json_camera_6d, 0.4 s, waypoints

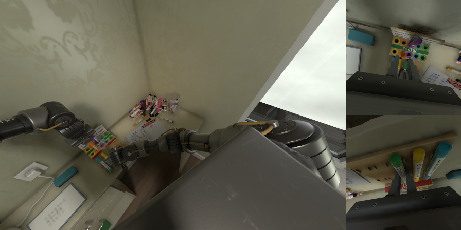R -382 256 743, -54 23 81, -54 64 -54, 15. L -475 146 643, -28 47 84, 55 -64 54, 23. Base. Camera 759, 0 -65 -76
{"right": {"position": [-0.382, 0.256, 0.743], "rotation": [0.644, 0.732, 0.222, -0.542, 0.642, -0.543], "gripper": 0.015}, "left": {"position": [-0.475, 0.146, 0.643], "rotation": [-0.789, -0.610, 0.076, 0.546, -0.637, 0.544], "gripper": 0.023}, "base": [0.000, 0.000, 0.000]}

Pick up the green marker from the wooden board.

{"right": {"position": [-0.382, 0.256, 0.743], "rotation": [0.640, 0.736, 0.221, -0.547, 0.639, -0.542], "gripper": 0.000}, "left": {"position": [-0.473, 0.143, 0.638], "rotation": [-0.789, -0.609, 0.078, 0.545, -0.637, 0.546], "gripper": 0.023}, "base": [0.000, 0.000, 0.000]}
